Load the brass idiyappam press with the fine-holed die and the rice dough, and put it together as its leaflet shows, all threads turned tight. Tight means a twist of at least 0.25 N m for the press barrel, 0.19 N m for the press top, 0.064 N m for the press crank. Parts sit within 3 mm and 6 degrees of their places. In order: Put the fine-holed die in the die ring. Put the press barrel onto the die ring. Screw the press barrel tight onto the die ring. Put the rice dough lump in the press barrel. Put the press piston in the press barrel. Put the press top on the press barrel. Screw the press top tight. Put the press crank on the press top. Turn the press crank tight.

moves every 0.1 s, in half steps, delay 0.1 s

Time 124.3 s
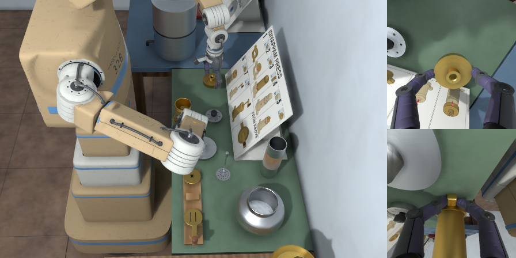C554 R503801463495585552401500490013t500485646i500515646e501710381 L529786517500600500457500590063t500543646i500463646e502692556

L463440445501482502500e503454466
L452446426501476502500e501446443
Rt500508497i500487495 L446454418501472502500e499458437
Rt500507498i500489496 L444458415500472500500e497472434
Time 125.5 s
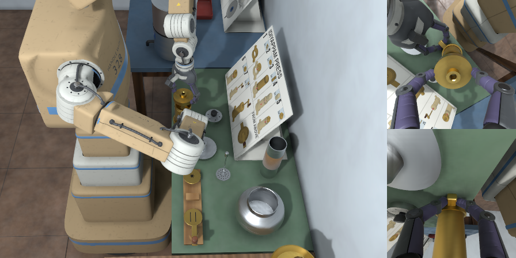C554 R503801463495585552401500490013t500485646i500515646e501710381 L502766475500600500420499560063t500543646i500463646e498677525

L497498502
hold
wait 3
L498498504
hold
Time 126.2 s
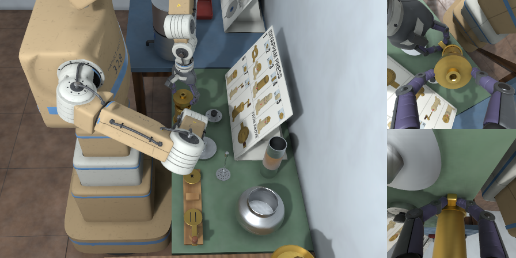C554 R503801463495585552401500490013t500485646i500515646e501710381 L502767476500600500420500561063t500543646i500463646e498677525

hold
hold
L498508501
L500520503
L498524504
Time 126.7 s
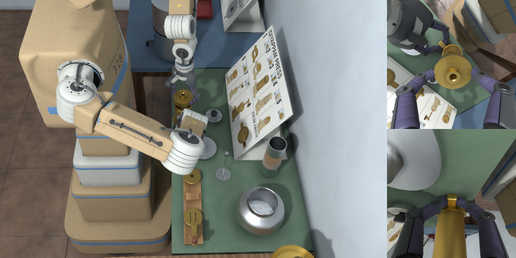C554 R503801463495585552401500490013t500485646i500515646e501710381 L502768476500600500420500561063t500543646i500463646e498678525

L497520502
L496514501
L497510502
L497510502
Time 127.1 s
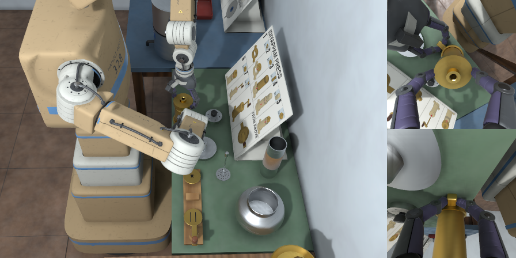C554 R503801463495585552401500490013t500485646i500515646e501710381 L502773476500600500420499561063t500543646i500463646e499681524

L498510501
hold
hold
hold
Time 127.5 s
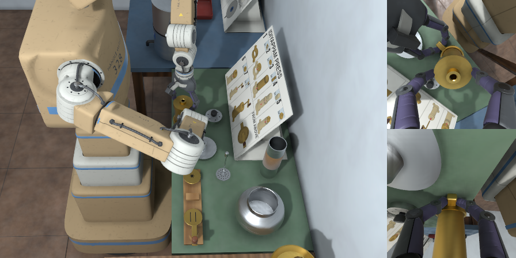C554 R503801463495585552401500490013t500485646i500515646e501710381 L502775476500600500421499561063t500543646i500463646e499683524

L498498501500526500500
L497498502500556500500
L497498502499580498500e494480492
L497498502500596500500
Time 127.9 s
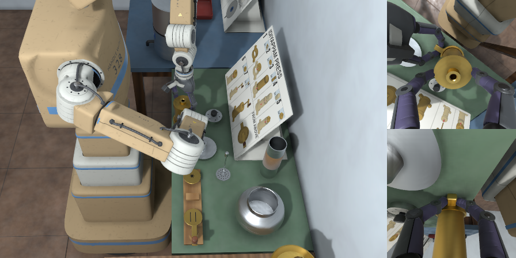C554 R503801463495585552401500490013t500485646i500515646e501710381 L502775476500600500441500581063t500543646i500463646e499682523

L497496502500606500500
L497496502500606500500e497492495
Rt500508497i500488496 L495498503500606500500e499500498
Rt500507497i500489496 L495498503500606500500
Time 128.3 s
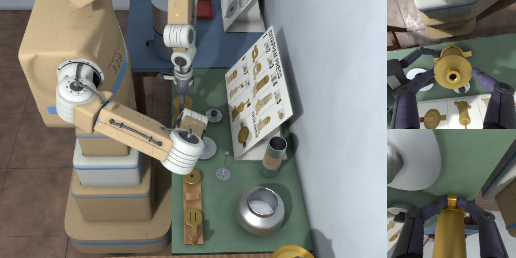C554 R503801463495585552401500490013t500485646i500515646e501710381 L501775476500600501526499597063t500543646i500463646e497678522

L496498505500608500500e500502500
L498498504500608500500
L498498504500606500500e500500500
L498498504500606500500
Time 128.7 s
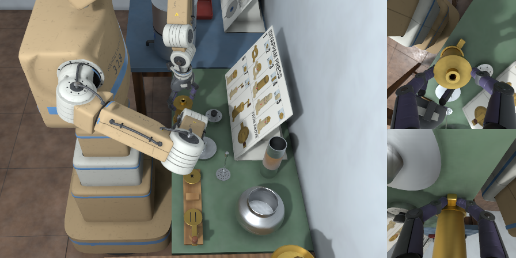C554 R503801463495585552401500490013t500485646i500515646e501710381 L501775476500600501583500556063t500542646i500463646e497677522

L498498504500606500500e500492503
L499498506499606498500e501498504
L499498506499608498500
L501496504500606500500e500500500
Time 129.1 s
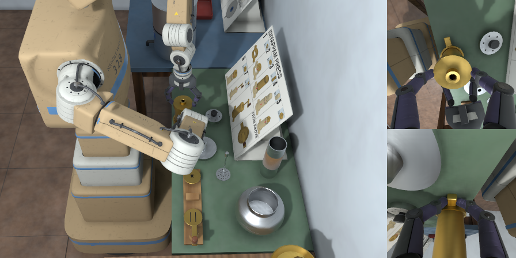C554 R503801463495585552401500490013t500485646i500515646e501710381 L501775476500600500598500478063t500542646i500463646e497676522

L501496504500606500500
L501498504500606500500e501502502
L500498503499606498500
L500498503499604498500e500500500
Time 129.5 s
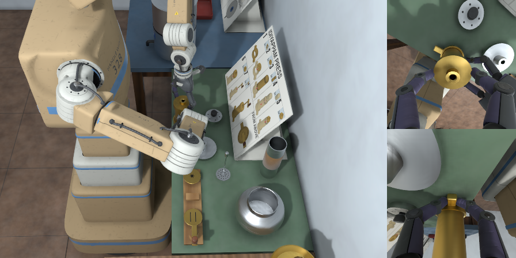C554 R503801463495585552401500490013t500485646i500515646e501710381 L501775477500600499542500409063t500542646i500463646e497675523

L501498502500604500500e502504503
L501498502500608500500e500502500
L501496502499606498500e500502500
L501496502499606498500e501502502
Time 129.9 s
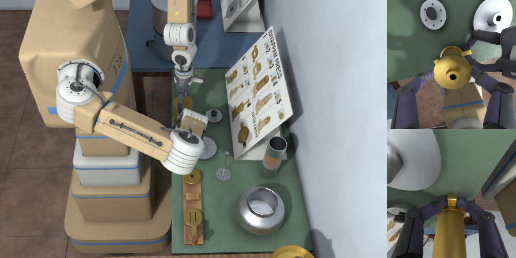C554 R503801463495585552401500490013t500485646i500515646e501710381 L502775477500600500473500404063t500542646i500463646e497675523

L500498500500606500500e500504497
L500498500500604500500e502508499
L500496500500604500500e500506497
L500496500499598498500e499506496
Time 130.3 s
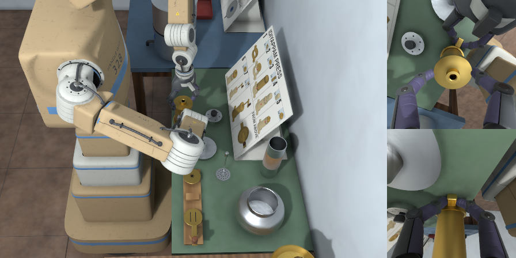C554 R503801463495585552401500490013t500485646i500515646e501710381 L502776476499600500412499453063t500543646i500463647e497676522

L498498501499562498500
L498498501500522500500
L498496501
hold
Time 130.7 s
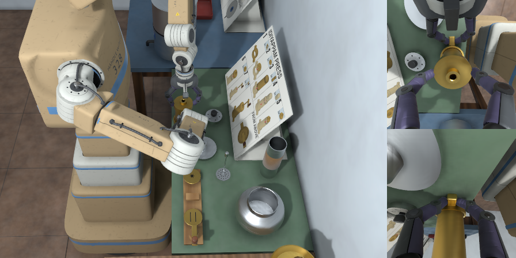C554 R503801463495585552401500490013t500485646i500515646e501710381 L502776476500600500401500490063t500543646i500463647e497676522

L498498501t500487499i500521496
L498498501500498500500t500495500i500507499
L497498502500494500500t500501500i500499500
L497498502500492500500t500503500i500497500
L497498502500486500500t500505500i500495500
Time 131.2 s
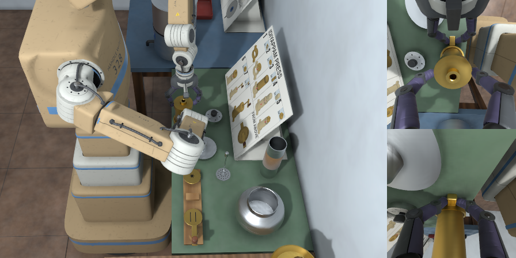C554 R503801463495585552401500490013t500485646i500515646e501710381 L502776476500600500401500486067t500545646i500461647e497676522

L497498502500466500500t500508500i500489500
L496498505499442498500t500504500i500491500
L496498508499418498500t500501500i500494500
L496498505500400500500t500498500i500499500
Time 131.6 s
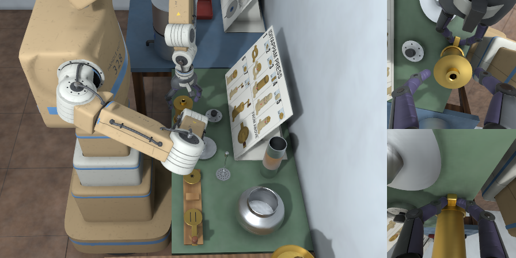C554 R503801463495585552401500490013t500485646i500515646e501710381 L502776477500600500416500446082t500551646i500452647e498679524

L495498503500396500500
L493496505500394500500
L495496503500390500500e503514505
L495498503500390500500e500504500
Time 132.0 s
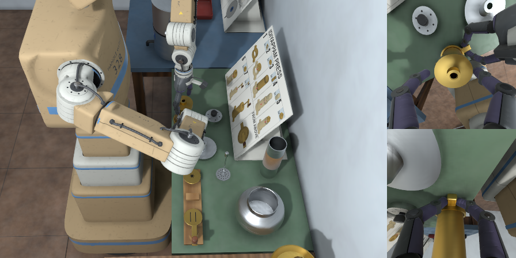C554 R503801463495585552401500490013t500485646i500515646e501710381 L502775477500600500470500404081t500549646i500452647e499683526

L496498501500392500500e500498500
L494498502500392500500
Rt500508497i500487494 L496496501502392499500e498500494
Rt500507498i500489496 L496498501500392500500e498498497
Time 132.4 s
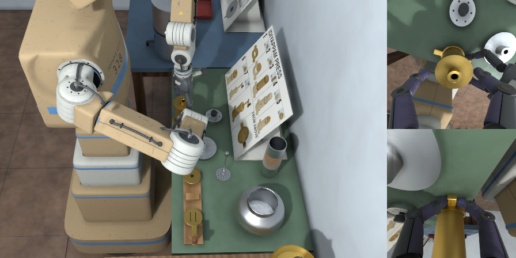C554 R503801463495585552401500490013t500485646i500515646e501710381 L501775477500600500559500420081t500549646i500452647e499683526

Re503494505 L496498501500394500500e499496498
L497496500500392500500
Rt500509497i500487495 L497496500500392500500e498500494
Rt500506498i500489496 L497500500500392500500
